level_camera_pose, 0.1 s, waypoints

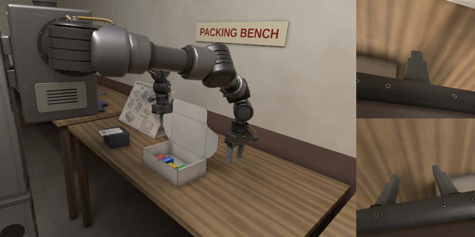R 247 468 926, -4 100 6, -75 1 -66, 62. L -64 467 1279, 5 100 -5, 75 0 66, 0. Base. Camera 583, 1 32 95, 100 -4 0
R562617481496600506425501434062 L484617570505600495575500566000 B500500500

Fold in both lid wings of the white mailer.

R561617482495600505425500434062 L485617569504600495575500566001
